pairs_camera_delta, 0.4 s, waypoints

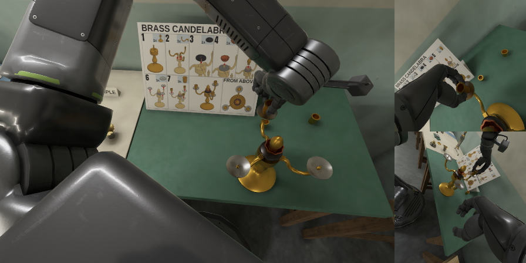R 416 145 354, 2 52 85, -68 -62 40, 34, tips 14 23 124, 24 71 125, 7 71 125, -10 40 66, -21 39 59. L 184 -66 497, 1 52 85, -18 84 -51, 20, tips 15 -30 124, 24 -66 125, 6 -64 125, -10 -41 58, -21 -40 53. Base. Head 35 57. Camera 609, -2 -52 -85

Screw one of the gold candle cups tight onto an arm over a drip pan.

R: position x=+0 y=+0 z=+0 rotation rx=+0.0 ry=+0.1 rz=+0.0 grip=-1 thumb thumb_x=+0 thumb_y=+0 thumb_z=+0 index index_x=-1 index_y=+0 index_z=+0 middle middle_x=+0 middle_y=+0 middle_z=+0 ring ring_x=+0 ring_y=+0 ring_z=-1 little little_x=+0 little_y=+0 little_z=+0 | L: position x=-1 y=-1 z=+1 rotation rx=+0.6 ry=+26.9 rz=+43.1 grip=-15 thumb thumb_x=+0 thumb_y=-10 thumb_z=-3 index index_x=-1 index_y=+6 index_z=-1 middle middle_x=+0 middle_y=+3 middle_z=-2 ring ring_x=+0 ring_y=-1 ring_z=-2 little little_x=+0 little_y=-1 little_z=-2 | base forward=+0 left=+0 turn_left=+0.0
